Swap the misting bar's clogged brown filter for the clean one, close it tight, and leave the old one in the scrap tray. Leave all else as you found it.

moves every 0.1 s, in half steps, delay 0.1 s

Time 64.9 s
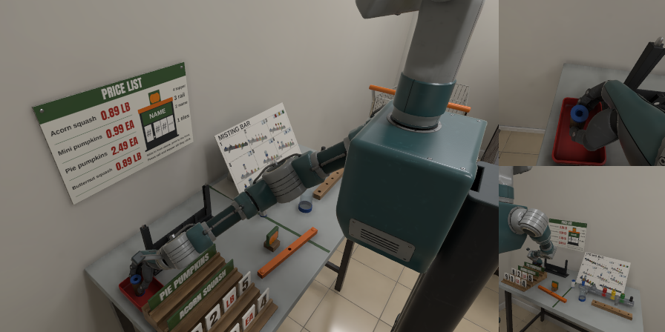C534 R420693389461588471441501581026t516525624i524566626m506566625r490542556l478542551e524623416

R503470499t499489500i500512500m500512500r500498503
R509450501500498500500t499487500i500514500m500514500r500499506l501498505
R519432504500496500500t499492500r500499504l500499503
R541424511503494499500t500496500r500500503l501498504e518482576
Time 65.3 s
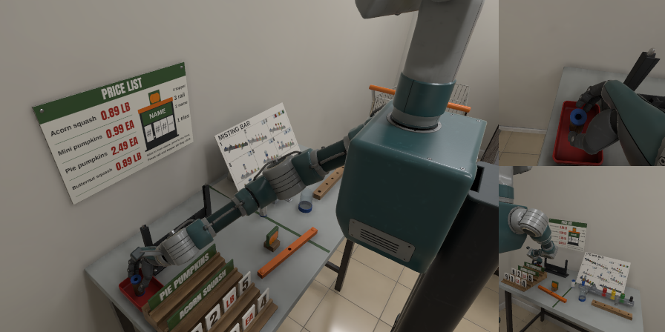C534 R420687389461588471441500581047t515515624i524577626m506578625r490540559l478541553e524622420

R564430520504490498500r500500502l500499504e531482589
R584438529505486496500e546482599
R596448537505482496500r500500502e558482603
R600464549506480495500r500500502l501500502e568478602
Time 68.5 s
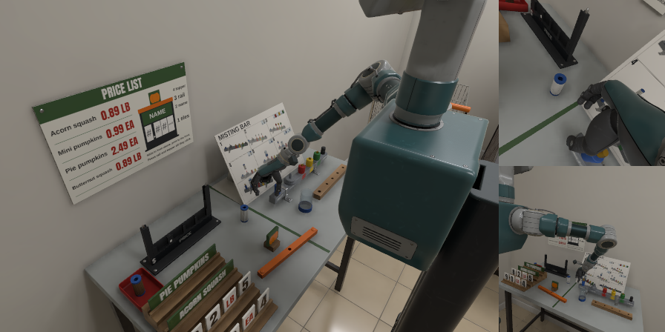C534 R515683479498598481401500514056t515511624i524582625m506583625r490540566l479539560e599578482

R471488485t500504500i499498500m500498500l500500499e479500502
R447488478t500509500i499496500m500496500r500500498l500500498e459500503
R430492474t500502500i500499500m500499500r499500500l500501500e443508502
R427502469t500499500r500500501e442518499
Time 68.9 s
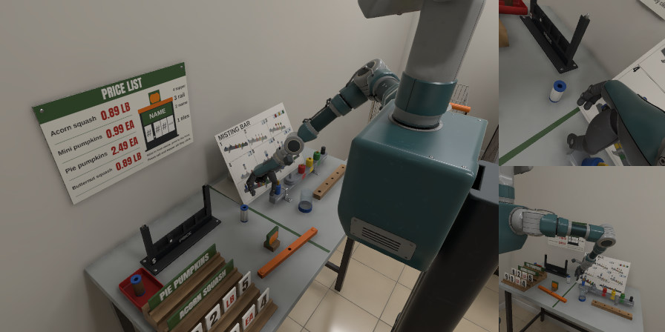C534 R510681477498598481401500514050t515515624i523580626m506580625r490540566l479539559e594577483

R437516464r500500501l500500501e455536495
R457528463e471550492
R474534463e490554490
R489538466
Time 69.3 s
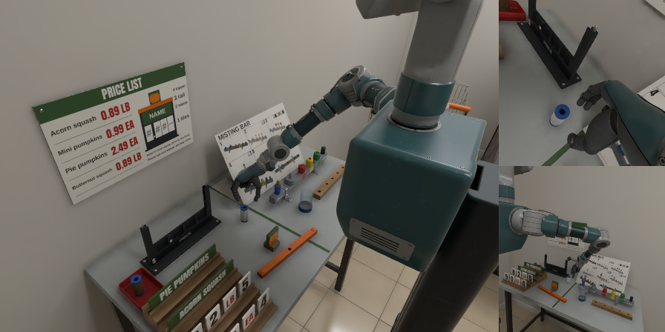C534 R496684471498598481401501514050t515514624i524579626m506580625r490540566l479539560e584584482

R495536468
R495528475
R498518482
R501508488
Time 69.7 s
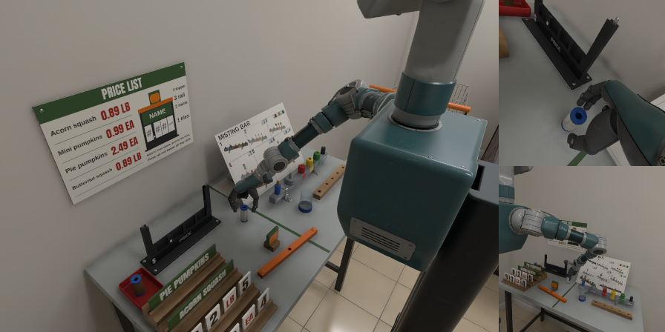C534 R494692465498598481401501514050t515514624i524579626m506580625r490540566l479539560e583593480

hold
hold
hold
hold
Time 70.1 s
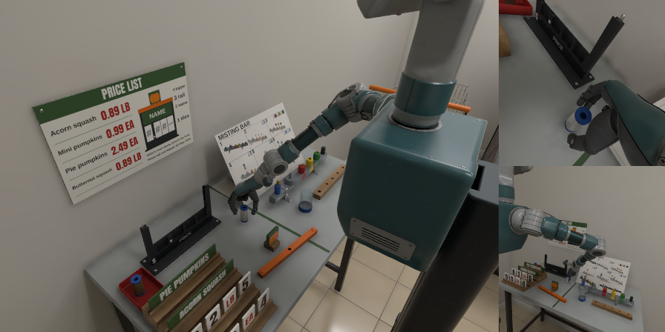C534 R494693465498598481401500514050t515514624i524579626m506580625r490540566l479539560e584595479

hold
R499498494
R499496494
hold
R501498496
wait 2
Rt500505500i500495500m500495500
hold
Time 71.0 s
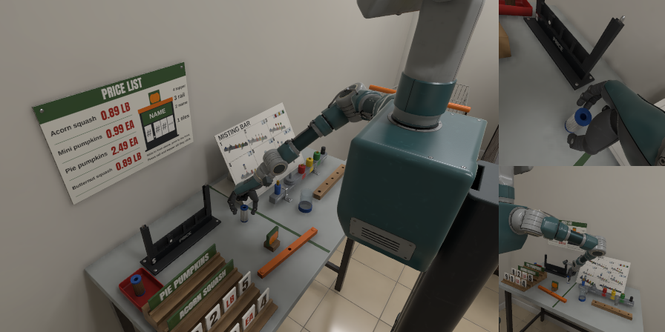C534 R494693464498598481401500514050t515514624i524579626m506580625r490540566l479539560e584595479

Rt500505500i500495500m500495500
Rt500504500i500494500m500495500
Rt500504500i500494500m500495500
Ri500494500m500495500
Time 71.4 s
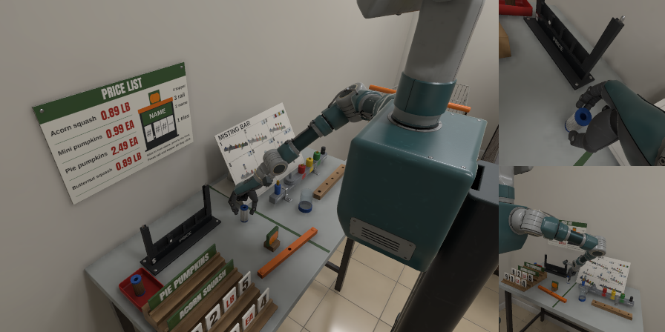C534 R494693464498598481401500514039t515520624i524573626m506574625r490540566l479539560e584595479

Rt500504500i500494500m500495500
Rt500504500i500494500m500495500
Rt500504500i500494500m500495500
Rt500504500i500494500m500495500
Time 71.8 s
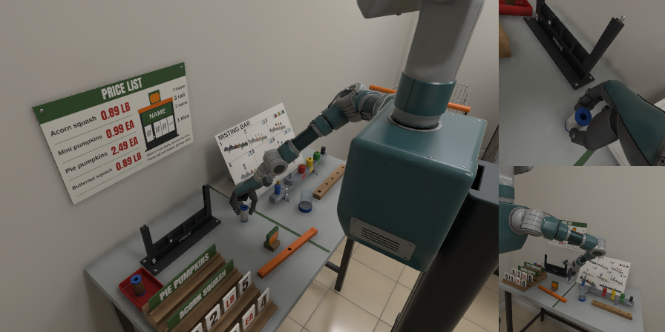C534 R494693464498598481401500514026t515524624i524565626m506566625r490540566l479539560e584595479

Rt500499500i500499500m500495500
Rm500495500
Rt500506499i499496499m500499499
Rt501513497i499493498m500498498r500501498l500500498
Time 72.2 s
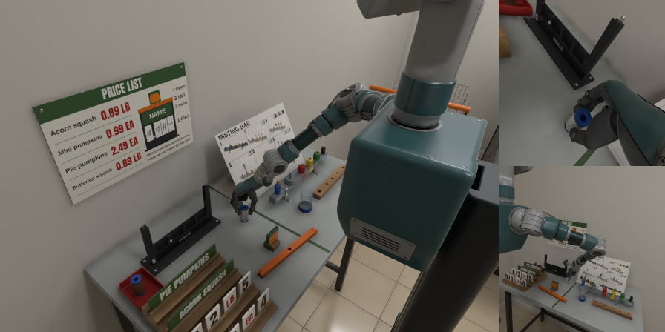C534 R494692464498598481401500514025t515523625i524563626m506562626r490540566l479539560e584595479

Rt500512498m500499499r500500497l501500497
Rm500497498r500500497
R501494496t501511498i499493498m500496499r500500497l501501497
R501486496m500495498r500500497
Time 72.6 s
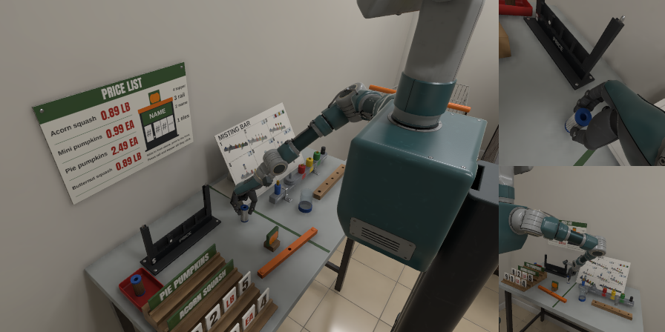C534 R494693464498598481401500514022t515526624i524562626m506563625r490540563l479539557e584595479

R505468503502504501500t502512497r500500497l500500498
R513452513502512501500r500500497l500500498
R527438531500526500500l500500498
R538430550500538500500r500501497l500501498
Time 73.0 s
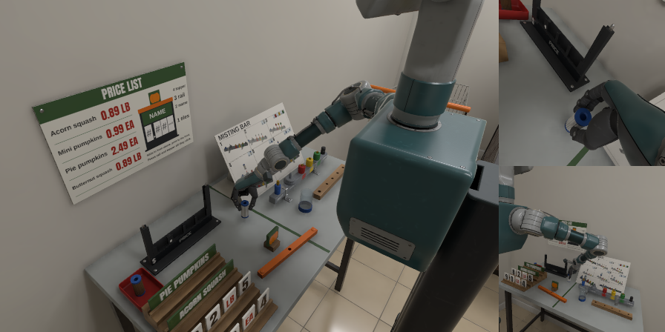C534 R495687466497598482402500518022t515526624i525562626m506563625r490540560l479540554e588593480

R545424565500546500500t501513497i498492498l500501498
R549424570500552500500t502514497m500495498
R552426569500554500500t502515496i498491497m500494498r499501499l500501499e568466493
R555430569500554500500l500501499e562464491
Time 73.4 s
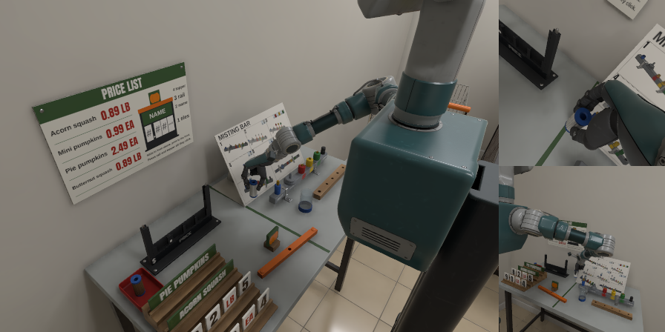C534 R504672479491598483412500548022t515526624i524562626m506563625r490541557l479541552e605588480

R561442564500554500500r499501499e560472487
R572464554500554500500r500501499e556478485
R580484545501556498500
R585496539501556498500
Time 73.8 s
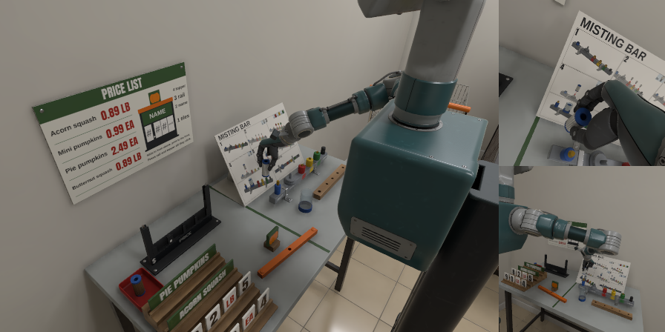C534 R517660493485598488437500578021t515526624i524562626m507563625r490542556l478542551e617582477

R588506534500556500500
R588508531500554500500
R574512527501548498500
R550518520501538498500
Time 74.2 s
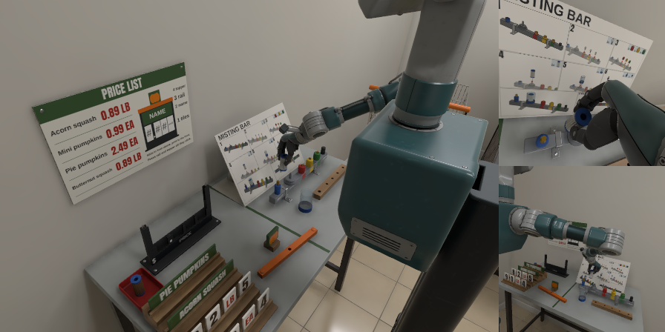C534 R535660502481598495473500596021t515526624i524562626m507563625r490542556l478542551e627579474

R525520513500524500500
R505518503500512500500
R497510498
R498504496
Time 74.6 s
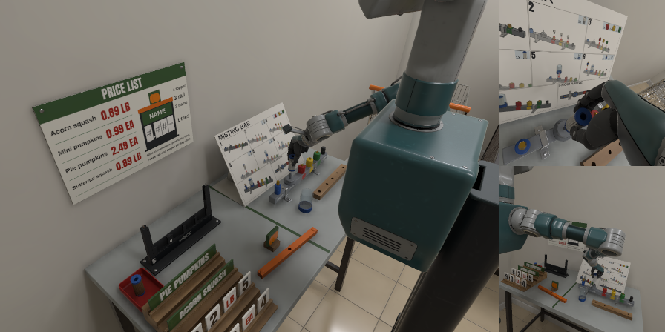C534 R542664506480598498492500600021t515526624i524562626m507563625r490542556l478542551e627580473

hold
hold
hold
R499502497
R498506499
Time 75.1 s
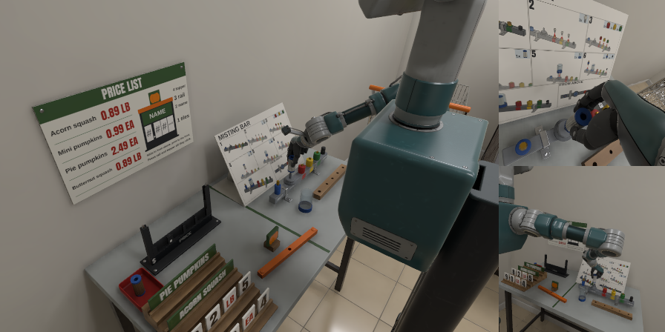C534 R541665506481598499492500600021t515526624i524562626m507563625r490542556l478542551e627580474

R500512500
R500518500
R501522498
R499524497
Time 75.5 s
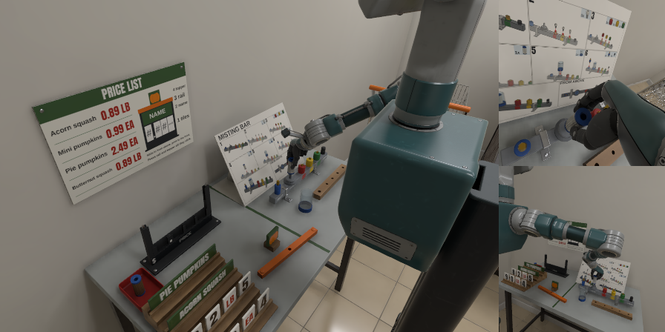C534 R541669506481598498492500600021t515526624i524562626m507563625r490542556l478542551e626581474

R499526497
R501526496
R502520497
R502514497
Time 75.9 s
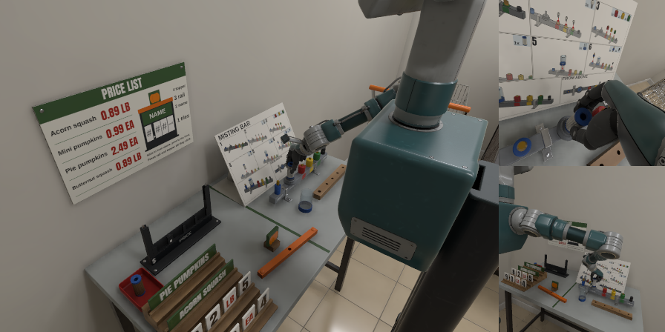C534 R541674506481598499492500600021t515526624i524562626m507563625r490542556l478542551e624583475

hold
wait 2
R499502497t501507499i499495499m500497499
R499500497500502500500t499500500i500499500m500499500
Rt500499500i500501500m500501500
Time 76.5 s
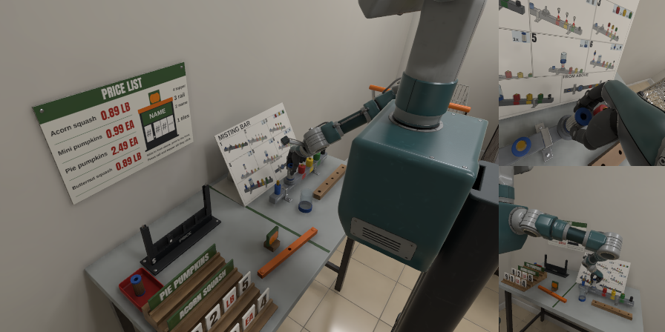C534 R541675506481598499492500600022t516526624i524562626m507563625r490542556l478542551e623584475

Rt500499500i500502500m500502500
Rt500498500i500502500m500503500
R501498496t500498500i500503500m500503500
R507490497t500492500i500511500m500509500r500500503l501498502
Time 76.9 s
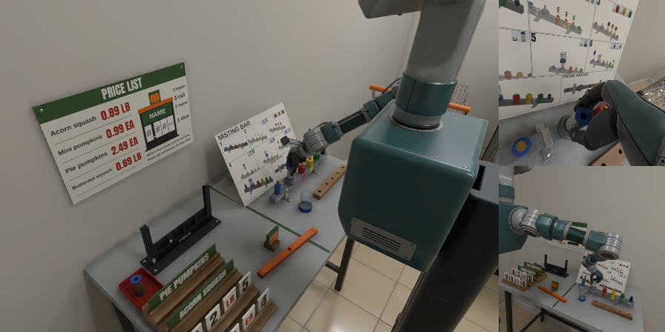C534 R541676506481598499493500600027t515524625i524565626m507566625r490542556l478542551e623584475

R517478497500498500500t500488500i499515499m500514500r500499504l501497503
R528460495501496498500t500484500i499518499m500517500r500497504l500499504
R536444491501492498500t500487500i499514500m500514500r500499505l500499503
R534438475502480497500t500494500i500508500
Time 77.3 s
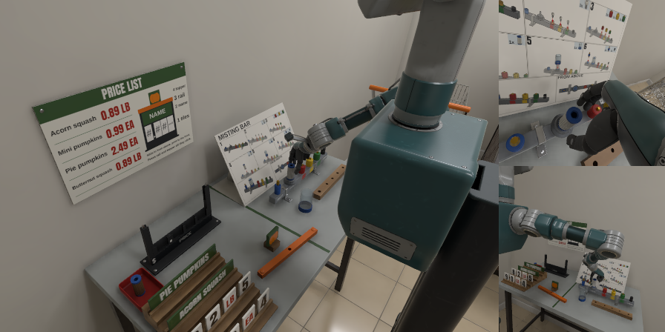C534 R545670506481598499491500600057t515510625i524582625m507582626r490540560l478539554e627581473

R528440456505464493500r500500504l500500502
R519452438505450489500r500500502
R513470429506442487500r500500502l501500502
R509504426506442487500r500500502l501500502
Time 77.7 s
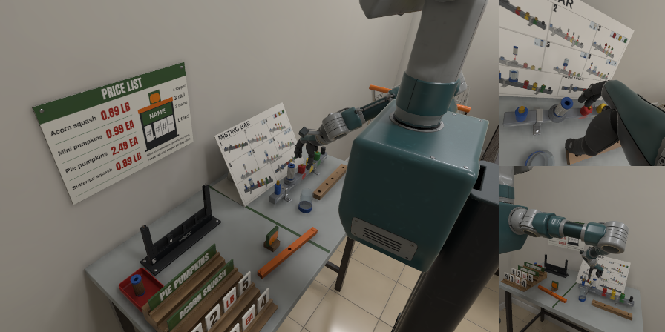C534 R551659496488599498464498593066t515506625i524587626m507587625r490540564l478539557e638573467

R509534431505446486500
R507562440503452488500l500500502
R505574450503460492500
R503564463503472495500
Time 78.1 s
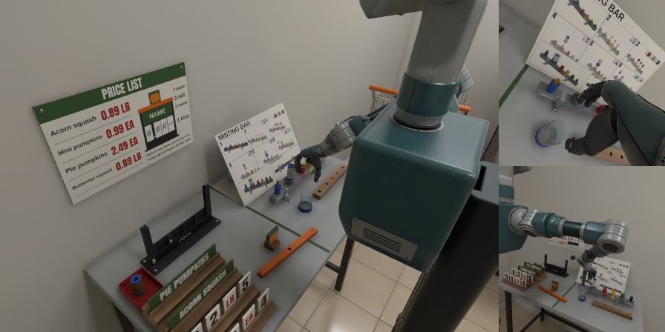C534 R553667483498600499432499573066t515506625i524587626m507587625r490540566l479539559e640572466

R503542475502482497500
R503520485
hold
hold
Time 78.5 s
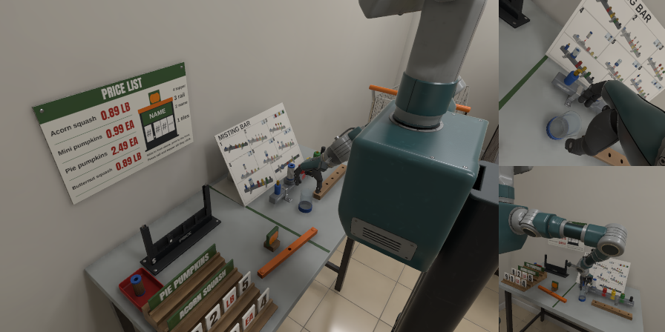C534 R553676479500600500424500565066t515506625i524587626m507587625r490540566l479539560e637575468

hold
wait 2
R500498500
hold
R500498500
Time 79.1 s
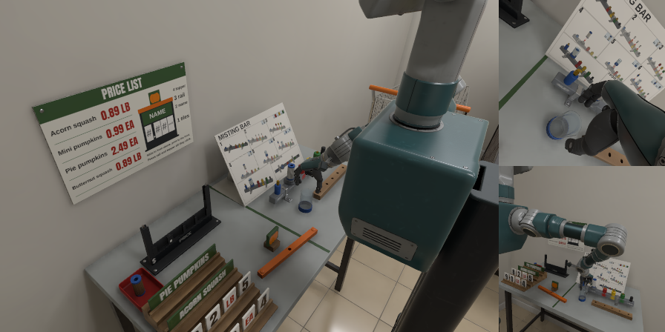C534 R553675480500600500424500565066t515506625i524587626m507587625r490540566l479539560e637575468

hold
hold
R499506497t500502500i500498500m500497500
R499514497i500499500m500499500
R501528496t500507500i500497500m500496500r500500498l500500499
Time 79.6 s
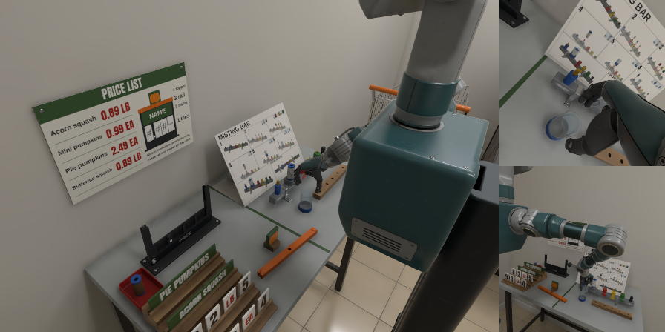C534 R553676480499600500424500565064t515507625i524586625m507586625r490540566l479539560e637575468

R502536497t500503500i500497500m500498500r500500499l501500500
R502542497t500504500m500497500
R503540499501500498500t500499500i500499500m499500500r500500501
R501532498
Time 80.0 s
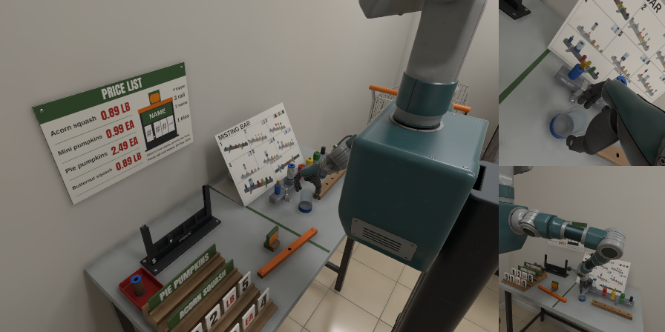C534 R554684480500600500424500565057t515512625i524583625m507583626r490540565l479539559e634579470

R501520498m500501500e484506509
R501508496e492500504
R498500499
hold
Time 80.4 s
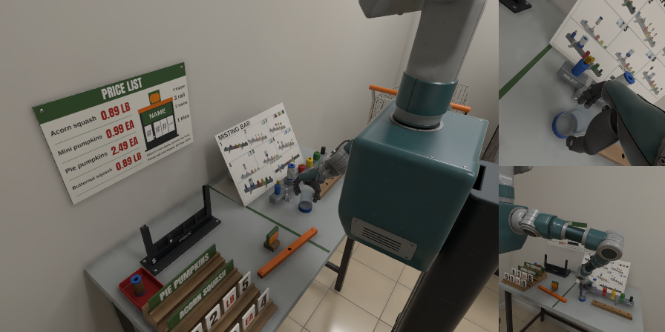C534 R554688480500600500424500565058t515510625i524583625m506584625r490540566l479539560e631581471

hold
Rt500502500i500497500m500497500
Rt500504500i500495500m500495500
Rt500504500m500495500
Rt500504500i500495500m500495500
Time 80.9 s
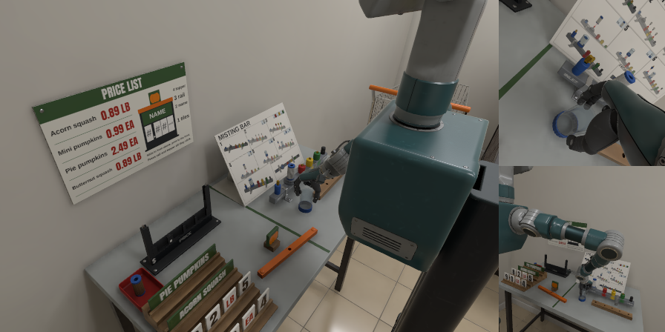C534 R554688480500600500424500565053t515513625i524580626m506580626r490540566l479539560e631581471

Rt500504500i500495500m500495500
Rt500504500i500495500m500495500
Rt500504500i500495500m500495500
Rt500499500i500500499m500498500
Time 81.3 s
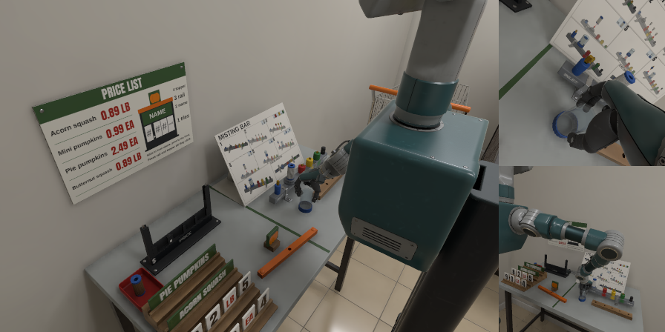C534 R554688480500600500424500565044t515516625i524575626m506575626r490540566l479539560e631581471

Rt500509499i500496499m500496499r500500499l500500499
Rt501518497i499492499m500493498r500500497l500500497
R501496496500498500500t502525494i499489498m500490496
R499486497500488500500i499489498r500500497l501500497
R500474500500476500500t502524494i499486497m499487496r500500497l501500497
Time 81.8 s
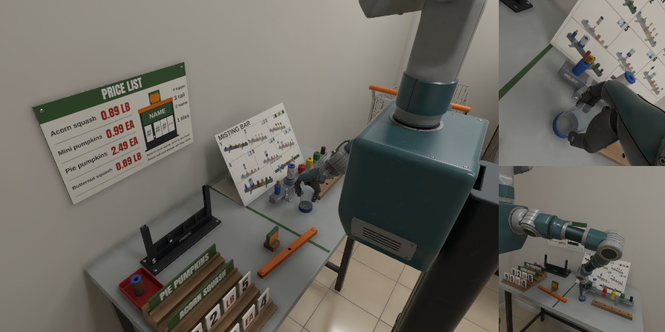C534 R554688480500600500423500564041t515518624i524574625m507574625r490540563l479539557e631581471

R500468500500468500500
R499468502500466500500r500500497l500500498
R498470503500464500500m500488497r500500497l500500498
R498470503498464499500
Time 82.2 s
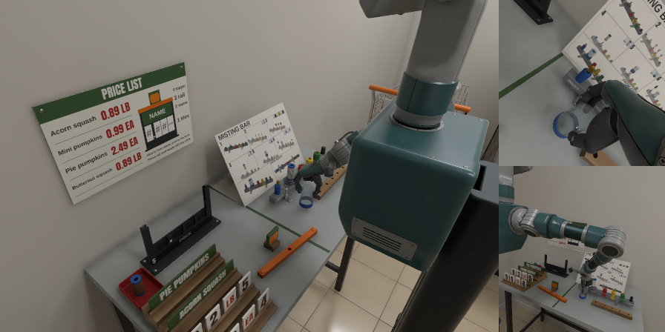C534 R554682481501600500411500545041t515518624i524574625m506573625r491540560l479539554e635577469

R496472502499466502500
R498476503499470502500r499501498l500501499
R498480503500472500500
R496482502500472500500
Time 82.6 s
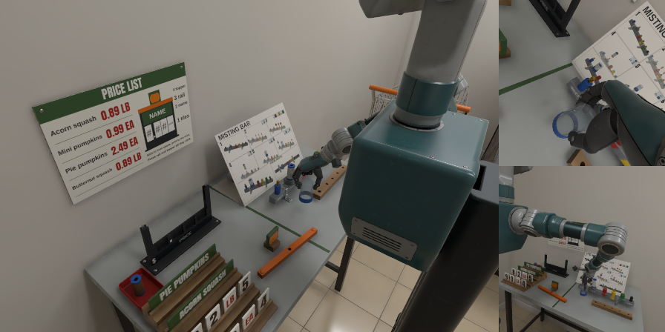C534 R553676482500600500403500524041t515518624i524574625m506573625r490540558l479540552e638574468

R496482502500474500500r500501499l500501499
R497482501500474500500
R496480499500472500500
R496480499500470500500r500502499l500501499
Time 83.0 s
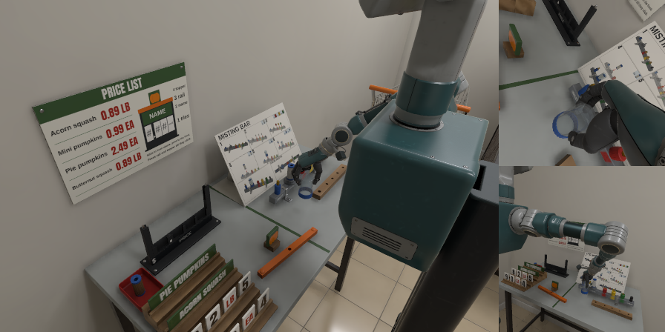C534 R552673483500600500400500505041t515518624i524574625m506573625r490541557l478541551e638573467

R492472504500458500500
R492462509500444500500
R489454512499432502500
R487448515499418502500
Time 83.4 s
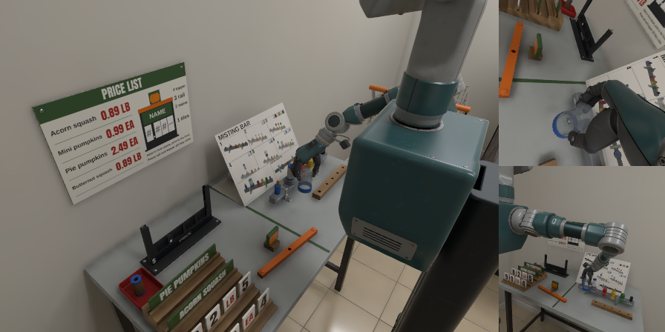C534 R551666486500600500404501472041t515518624i524574625m506573625r490543556l478542551e637573468

R486440520498406499500
R485438521498400499500
R487444523498398499500e417514540
R487460523500398500500
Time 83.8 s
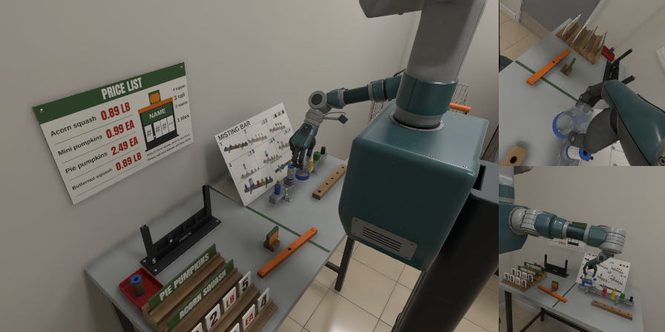C534 R548655490499600500442499418041t515518624i524574625m506573625r490543556l478542551e627577473

R487472525501398498500
R486490527501398496500
R483498535501398496500
R479502541501402498500
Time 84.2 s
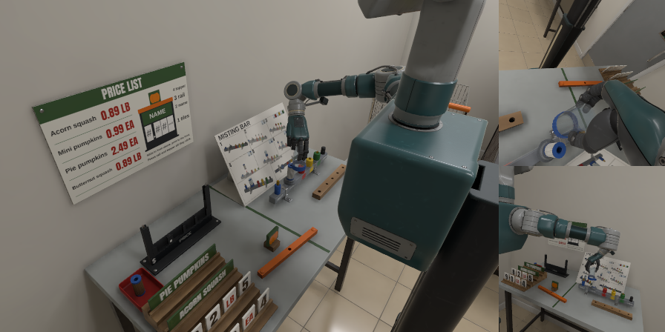C534 R545650496499600499512499401041t515518624i524574625m506573625r490543556l478542551e608580480

R478502543501410498500e404504509
R482502536502430497500e424498504
R487502525502452497500
R495502511504474498500
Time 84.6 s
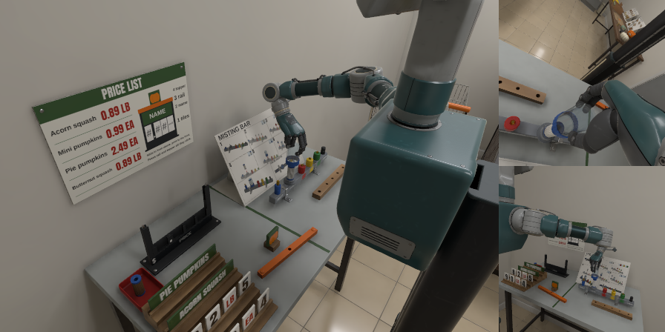C534 R541651504499600499564499423041t515518624i524574625m506573625r490543556l478542551e590581482

hold
hold
hold
Rt503524494i498487497
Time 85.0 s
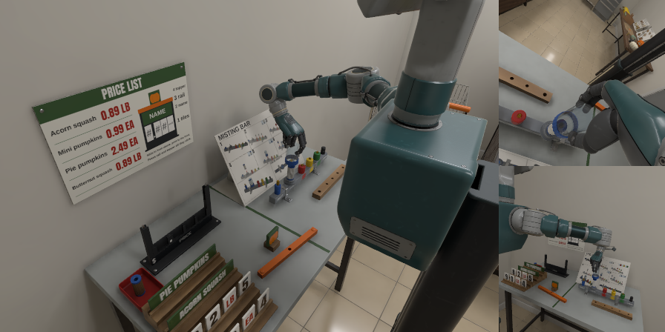C534 R541651505500600500569500428041t515518624i524574625m506573625r490543556l478542551e587581482

hold
hold
R501500496
hold
